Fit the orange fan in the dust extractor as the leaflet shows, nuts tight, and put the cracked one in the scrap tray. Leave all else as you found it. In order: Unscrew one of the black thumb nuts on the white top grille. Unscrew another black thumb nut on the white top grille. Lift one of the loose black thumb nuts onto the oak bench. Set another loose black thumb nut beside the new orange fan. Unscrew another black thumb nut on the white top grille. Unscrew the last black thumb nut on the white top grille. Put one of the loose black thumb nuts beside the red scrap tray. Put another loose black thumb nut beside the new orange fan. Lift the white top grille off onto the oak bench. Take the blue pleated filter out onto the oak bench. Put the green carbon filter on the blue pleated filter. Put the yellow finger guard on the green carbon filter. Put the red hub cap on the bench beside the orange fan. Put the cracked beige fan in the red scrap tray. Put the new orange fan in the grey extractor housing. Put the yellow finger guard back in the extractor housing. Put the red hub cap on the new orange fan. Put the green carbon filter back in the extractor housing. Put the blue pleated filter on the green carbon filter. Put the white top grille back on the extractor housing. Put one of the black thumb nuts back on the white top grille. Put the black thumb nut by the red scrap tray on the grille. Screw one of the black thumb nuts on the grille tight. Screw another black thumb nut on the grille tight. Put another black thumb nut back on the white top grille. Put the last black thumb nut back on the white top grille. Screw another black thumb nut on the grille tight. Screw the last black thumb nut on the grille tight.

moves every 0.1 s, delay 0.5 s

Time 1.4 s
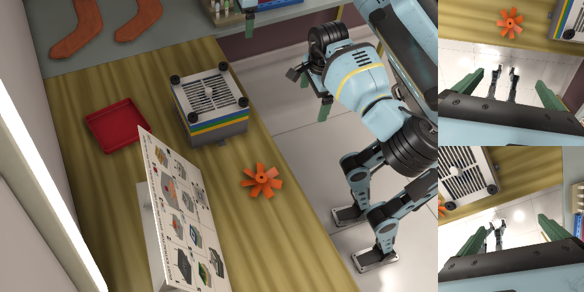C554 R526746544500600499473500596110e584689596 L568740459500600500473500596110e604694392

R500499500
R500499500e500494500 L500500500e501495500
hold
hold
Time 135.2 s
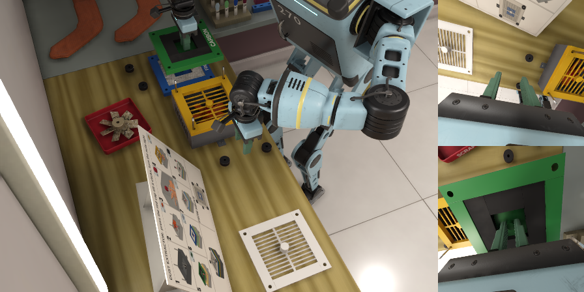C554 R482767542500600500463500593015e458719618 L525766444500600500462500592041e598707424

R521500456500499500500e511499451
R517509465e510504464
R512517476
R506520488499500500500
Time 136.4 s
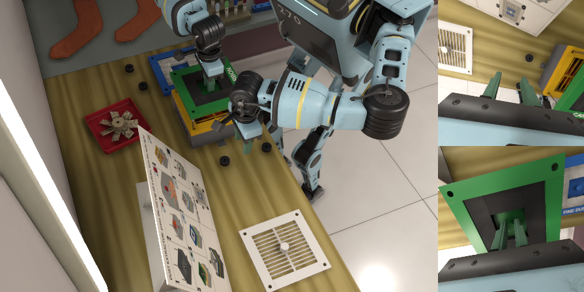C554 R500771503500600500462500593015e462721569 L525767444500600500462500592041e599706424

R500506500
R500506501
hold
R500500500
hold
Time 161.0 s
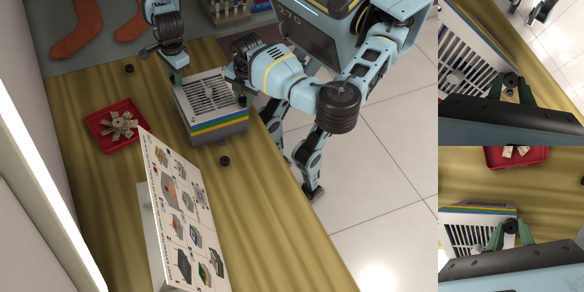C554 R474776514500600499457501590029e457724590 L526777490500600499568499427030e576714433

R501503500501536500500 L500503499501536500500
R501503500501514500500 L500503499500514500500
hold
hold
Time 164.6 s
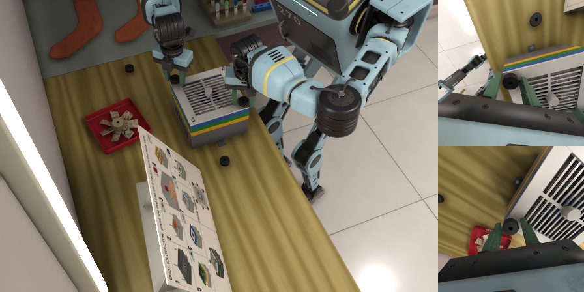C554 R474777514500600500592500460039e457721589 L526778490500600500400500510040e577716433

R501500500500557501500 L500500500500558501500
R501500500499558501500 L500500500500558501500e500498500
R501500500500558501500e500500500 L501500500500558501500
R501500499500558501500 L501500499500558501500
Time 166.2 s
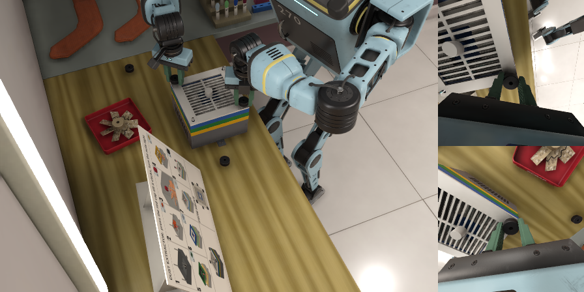C554 R474777515501600499417501555030e457723590 L527778491501600499596499473030e576715434

R500499499501558501500 L499499499501558501500e502499499
R500499499501557500500 L499499499501556501500
R500499500501539500500 L499499499501539500500
R500499500501516500500 L499499499501516500500
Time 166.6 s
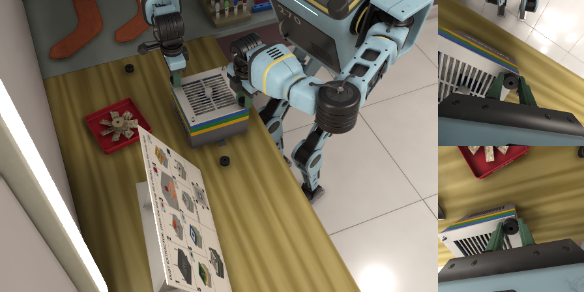C554 R474777514501600499476501597030e457724590 L527778491501600499552499415030e576714434

hold
L499499500501500500500
hold
hold
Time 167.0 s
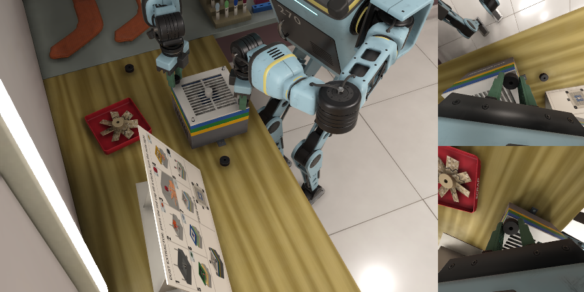C554 R474777514500600499555501584030e457725590 L527778490500600499473499404030e576714433

hold
R500498500
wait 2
R500498500501492500510e500495498 L499499500501491500510
R500498500501481500500 L499499500501480500500
R500499500501465500500 L499500500502464500500e501499500
R500502500501451500500 L500501500501450500500
R500501500501444500500 L500500500500443500500
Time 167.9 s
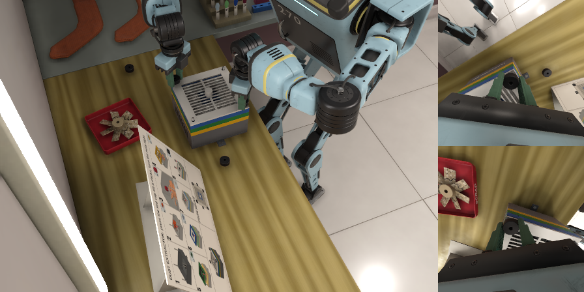C554 R474777514500600499560501580030e457726590 L527778490500600499466499406030e576714433

R500501500501442500500e499497499 L500500500500442500500e500501500
R500500500500442500500 L500500500501442500500
R500499500500442500500 L500499500501442499500
R500499501501442500500 L500500500500442499500e500499500
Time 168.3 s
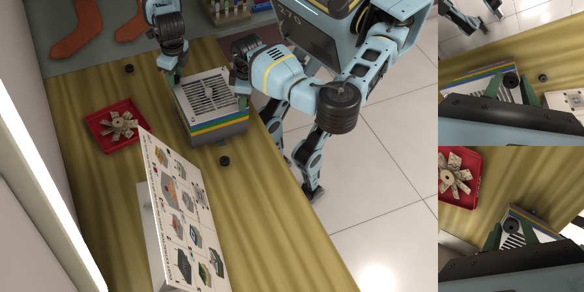C554 R474777514500600500526500597040e457724589 L526778490500600500505500400040e577714433

R500500500501442500500 L500500500500443499500
R500500500501442499500e499496501 L500500500500442500500
R500501500501442499500 L500500500500442500500e500500500
R500500500500442500500 L500499500500442500500
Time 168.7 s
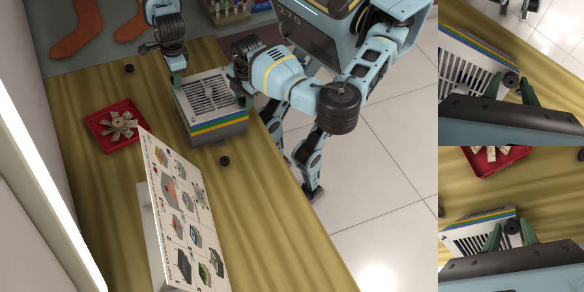C554 R474777514500600500454500589040e457723589 L526778490500600500571500430040e577714433

R500499500500442500500 L500499500500442499500
R500501501500442500500 L501501500501442499500e500501500
R500500500500442500500 L500500500501442500500
R500500500500442500500 L500500500500442500500
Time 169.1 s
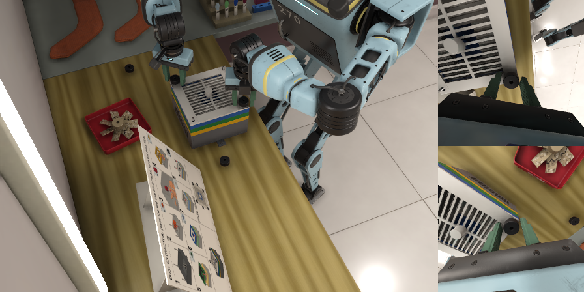C554 R474777514500600500403500523040e457723589 L526778490500600500600500508040e577715433

R500500499500442500500e500496499 L500500500500442499500e499500500
R499500500500442500500 L500500500500442499500
R500500500501442500500 L500500500500442500500
R500499500501442500500 L500500500500442500500e500501500
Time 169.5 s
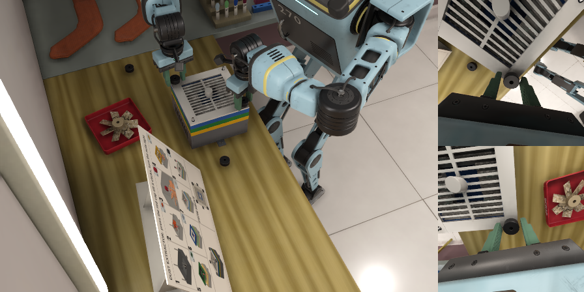C554 R474777514500600500419500442040e457722589 L526778490500600500559500580040e577715433

R500499500500442500500 L500500500501442500500
R500500500500442499500e500496500 L500500500501442500500
R500500500500442499500 L500500500500442499500
R500500500500445500500 L500500500500445499500e500499500
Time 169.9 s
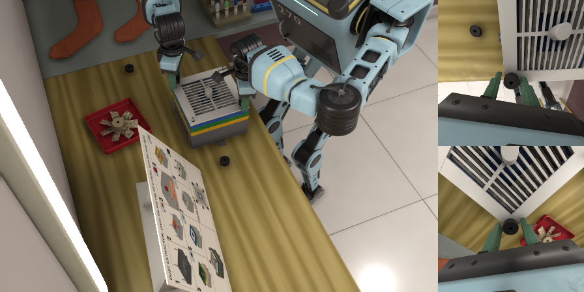C554 R474777514500600500501500400040e457721589 L526778490500600500468500595040e577716433

R500501501500465500500 L500500501500465500500
R500500500500491500460 L500500500500491501460
R500500500500521500500 L500500500500522500500
R500500500500545500500 L500500500500545500500
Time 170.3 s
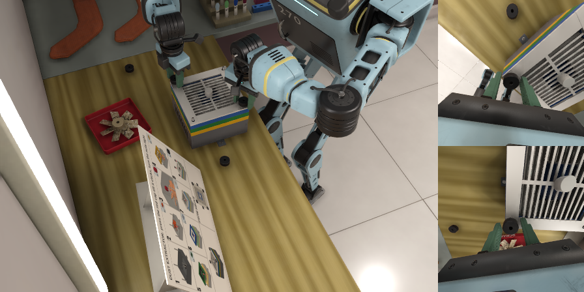C554 R474777514500600500570500428040e457720589 L526778490500600500412500547040e577716433

R500500500500556500500e500500499 L500500500500556501500e500498500
R500500500500558501500 L500500500500558500500
R500500500500558501500 L500500500500558501500
R500500499500558500500e500501499 L500500500500558501500e500498500
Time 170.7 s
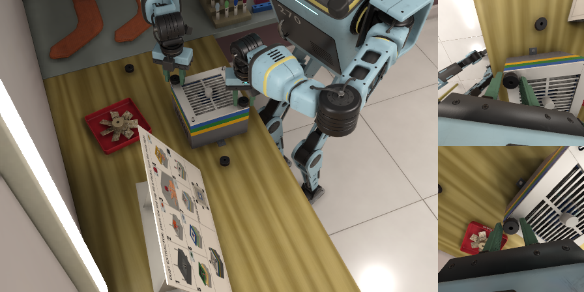C554 R474777514500600500594500467030e457720589 L526778490500600500400500503031e577716433

R500500499500558501500 L500500499500558501500
R500500499500558501500 L500500499500558501500
R500500499500558501500e500500500 L500500499500558501500e501498499
R500500499500558501500 L500500499500558501500
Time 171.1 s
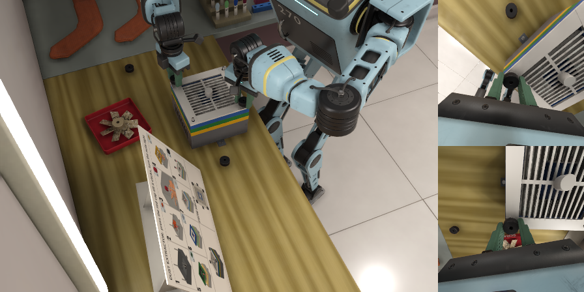C554 R474777514500600500551500414030e457721589 L526778490500600500425500566030e577716433

R500500499500558501500 L500500499500558501500
R500500499500558501500e500500499 L500500499501558501500e502498499
R500500499500558501500 L500500499501558501500
R500500499500558501500 L500500499501558501500
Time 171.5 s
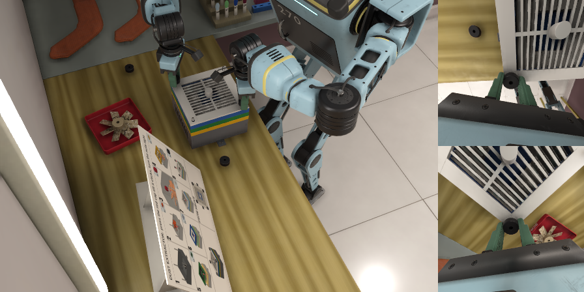C554 R474777514501600500468500405030e457722589 L526778490501600500501500600030e577716433

R500499499500558501500 L500500499501558501500e503500498
R500499499500558501500 L500500499501558501500
R500499499501558501500e500499498 L500500499501558501500
R500499499501558501500 L500500499501558501500
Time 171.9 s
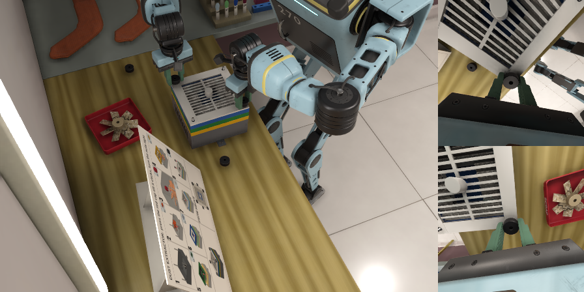C554 R474777515501600500408501462030e457722590 L526778491501600499576500565030e576715434

R500499499501558501500 L500500499501558501500e503498498
R500499499501558501500 L499500499501558501500
R500499499501558501500e500500498 L499500499501558500500
R500499499501558501500 L499500499501558500500
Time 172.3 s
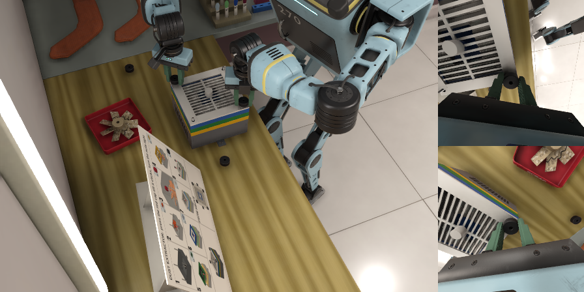C554 R474777515501600499416501554030e457723590 L526778491501600499597499474030e576714434

R500499499501557500500 L499500499501557500500e502499499
R500499499501539500500 L499499499501539500500
R500499499501516500500 L499499499501516500500
hold
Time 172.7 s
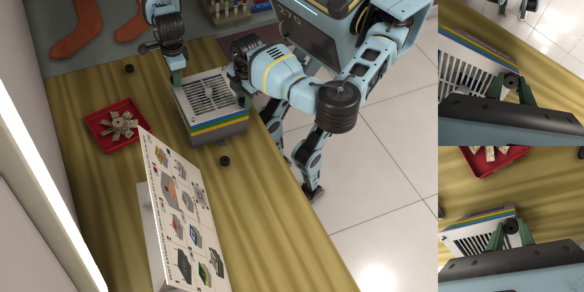C554 R474777514500600499475501597030e457724590 L527778490500600499553499415030e576714433

hold
R500499499501492500510 L499499499501491500510
R500499499501481500500 L499499499501481500500
R500500500501464500500 L499499499501464500500
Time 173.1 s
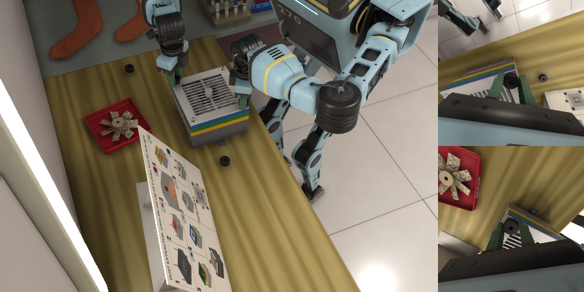C554 R474777514500600499550500587030e457725590 L527778490500600499479499402030e577714433

R500501501501450500500e499496500 L501501501501450499500e500500500
R500500501500443500500 L500500501501443499500
R500499500500442500500 L500500501501442500500
R500500500501442500500 L500500500500442500500e500500500
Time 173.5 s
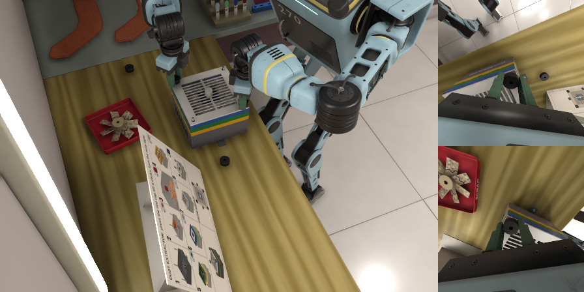C554 R474777514500600500543500590040e457725589 L526778490499600499486499401038e577714433

R500501500501442500500 L500500500500442499500
R500500500500442499500e500496499 L500500500500442499500
R500500501500442499500 L500500500500442500500
R500500501500442500500 L500500500500442500500e500499500
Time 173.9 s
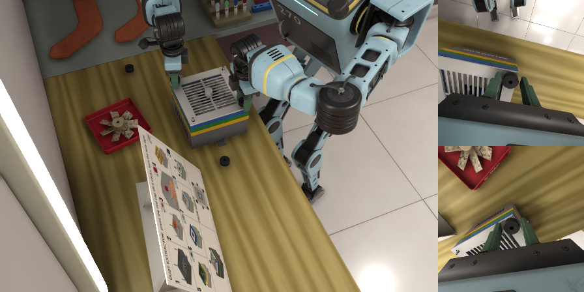C554 R474777514500600500483500599040e457724589 L526778490500600500546500411040e577714433

R500500500500442500500 L500500500500442499500
R500499499500442500500e500496499 L500500500500442499500
R500499499500442500500 L500500500500442500500
R500500500500442500500 L500500500500442500500e501500499
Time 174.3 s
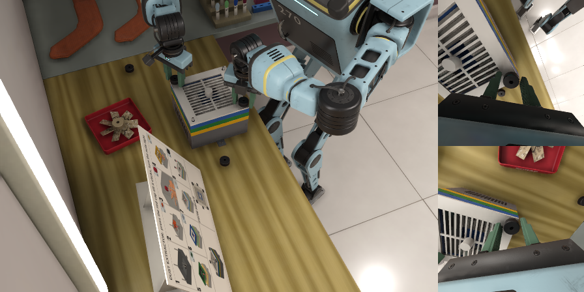C554 R474777514500600500409500542040e457723589 L526778490500600500599500488040e577715433

R500501501501442500500 L500500500501442500500
R500500500500442500500e500497499 L500499500501443500500
R500500499500442500500 L500500500500442499500
R500500500500443500500 L500500500500442499500e499499500
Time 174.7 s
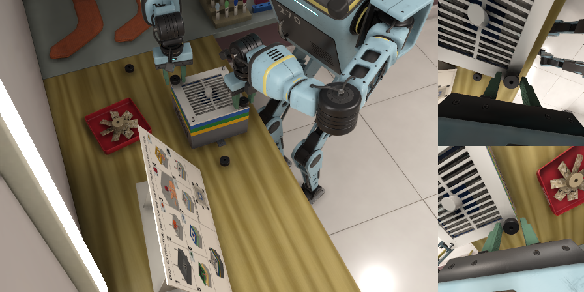C554 R474777514500600500409500459040e457722589 L526778490500600500574500567040e577715433

R500500501500442500500 L500501500500442500500
R500500501500442500500e500496500 L500500500500442500500
R500499500500442500500 L500499500501442500500
R500500499500442500500 L500500500501442500500
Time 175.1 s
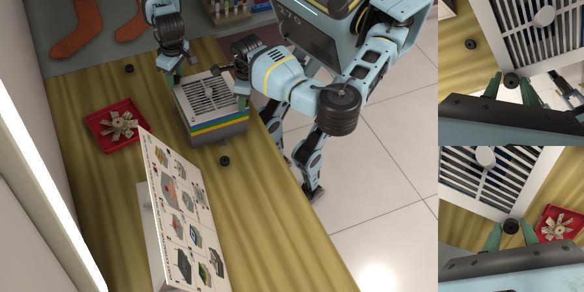C554 R474777514500600500471500404040e457721589 L526778490500600500498500600040e577716433

R500501500501442500500 L501501500500442499500e500501500
R500500500501445500500 L500500500500445499500
R500499500500465500500 L499499500500465500500
R500501500500491500460 L500500500500491500460
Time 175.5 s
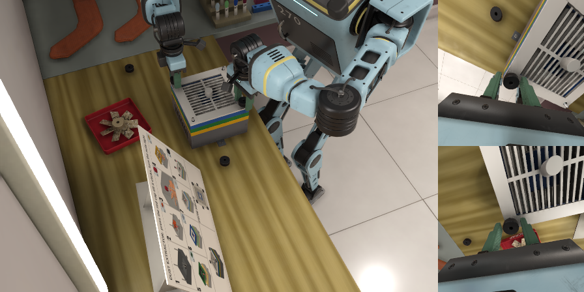C554 R474777514500600500553500415040e457720589 L526778490500600500423500564040e577716433

R499500500500521500500e499498502 L500500500500521500500
R500500500500545500500 L500500500500545501500e500497500
R501500500499556500500 L500500500500556501500
R501499500499558500500 L500500500500559501500
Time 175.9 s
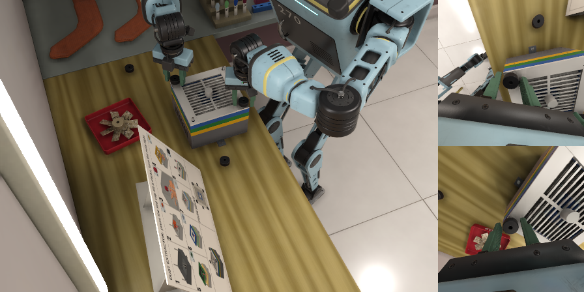C554 R474777514500600500596500473040e457720589 L526778490500600500400500496040e577716433

R501499500499558500500e500501501 L500500500500558501500e501498499
R501499500499558500500 L500500500500558501500
R501499500499558501500 L500500500500558501500
R501499499499558501500e500501501 L500500500501558501500e502498499
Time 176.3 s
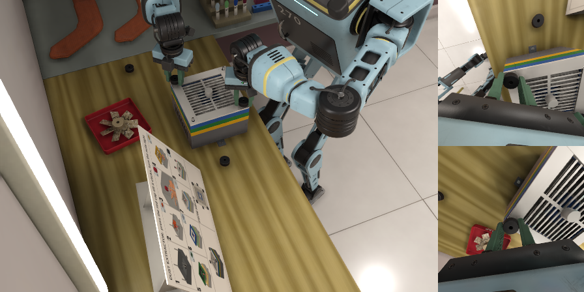C554 R474777514500600501583501444030e457720589 L526778490501600500404501528030e577716433

R501499499499558501500 L500500500501559501500
R501499499499558501500 L500500499501558501500
R501499499499558501500e500500500 L500500499501558501500e502499498
R501499499500558502500 L500500499501558501500
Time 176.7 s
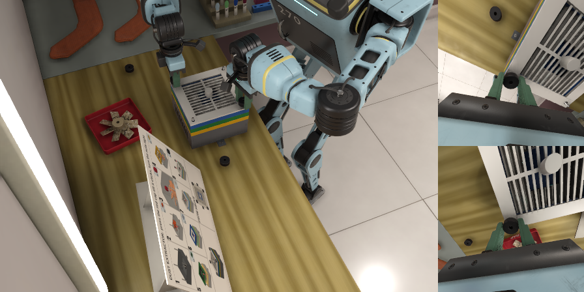C554 R473777514500600501512501401030e457721589 L526778490501600500458501591030e576716433

R501499499500558502500 L500500499501558501500
R501499499500558502500e500500499 L500500499501558501500e503499498
R500499499500558502500 L500500499501558501500
R500499498500558502500 L500500499501558500500
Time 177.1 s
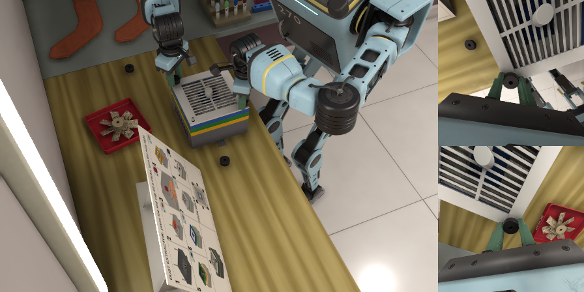C554 R473777515501600500441501419030e457722589 L526778491501600499531501595030e576715434

R500499498500558502500e500500498 L500500499501558500500e502499499
R500499499501558502500 L500500499501558500500
R500499499501556501500 L500500499501557500500
R500499499501551501500e500499498 L499500499501551500500
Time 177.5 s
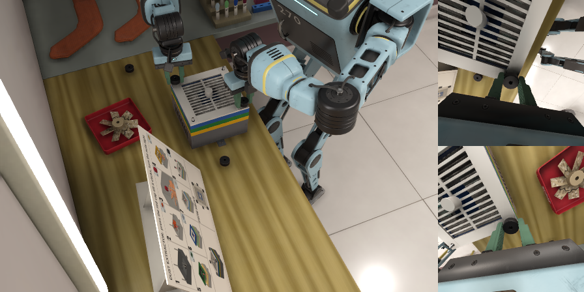C554 R474777515501600500400501492030e457722590 L526778491500600499592500538030e576715434

R500499499501543501500 L499500499501543500500
R499499499501533501500 L499500499500532500500e500497500
R499499499501523501500 L499500499500522500500
R499499499501512501500 L499500499500512500500
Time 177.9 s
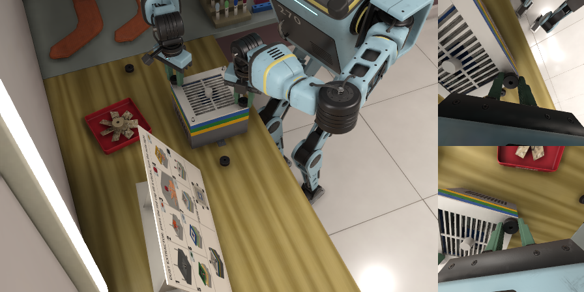C554 R474777515501600499428501570030e457723590 L527778491500600499590500456030e576714433

hold
hold
R499499499501524501500 L499500499500524500500
R499499499501546501500 L499500499500546500500
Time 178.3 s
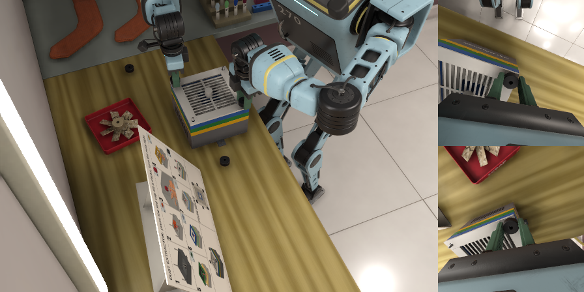C554 R474777514501600499489501599030e457724590 L527778491500600500542500409030e577714433

R499499499501542500500e500499497 L499499499500542500500e500498500
R499499500501526500500 L499499499500526500500
R499499500501512500500 L499499499500512500500
hold
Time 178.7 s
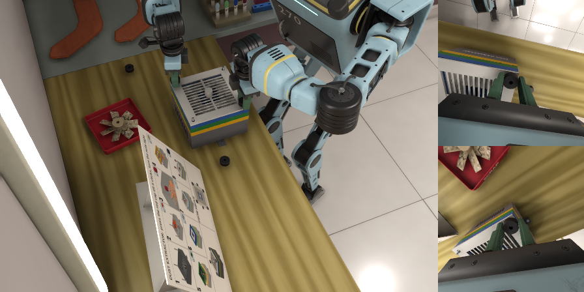C554 R474777514501600499499501600030e457724590 L527778491500600500531500405030e577714433

R500499500501501500500
hold
hold
R500499500501492500510 L499499499500492500510
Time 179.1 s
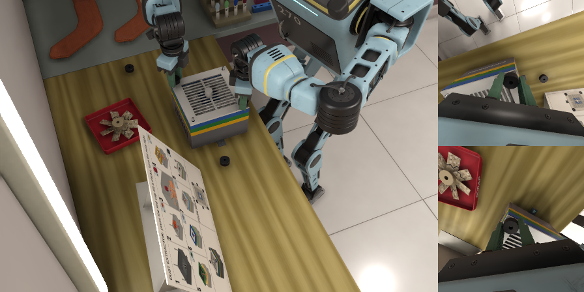C554 R474777514500600499547501588030e457725590 L527778490500600500482500402030e577714433

R500499500501482500500 L499499499500482500500
R500499500502469500500 L499499499500469500500
R500500500501459500500 L500501500500458499500e499499501
R500500500500454500500 L500500500500453499500
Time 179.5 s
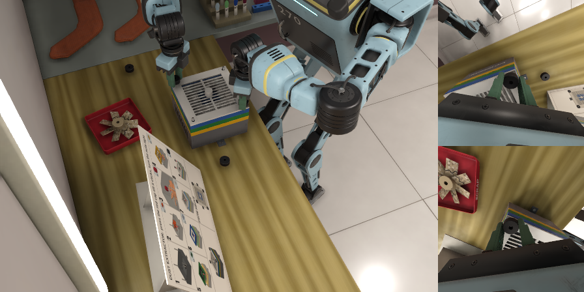C554 R474777514500600499551501586030e457725590 L527778490500600500478500402030e577714433

R499500500500452500500 L500500501500452500500
R500501500501452500500e500497499 L500501501500453500500e499500500
R500500500501453500500 L500500500500453500500
R500500500500452500500 L500499500500452500500
